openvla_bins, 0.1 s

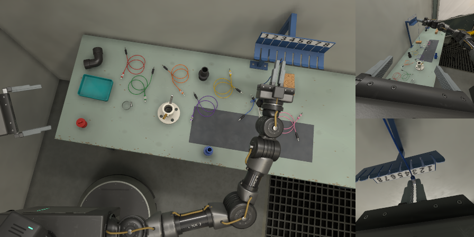R 338 -178 882, 15 -99 -6, -99 -15 3, 8. L -394 -31 774, 88 -21 42, 16 98 15, 110. Base. Camera 1251, 0 -23 -97

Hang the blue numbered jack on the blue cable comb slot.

129 124 130 128 128 128 0 128 128 128 128 128 128 255 128 128 128
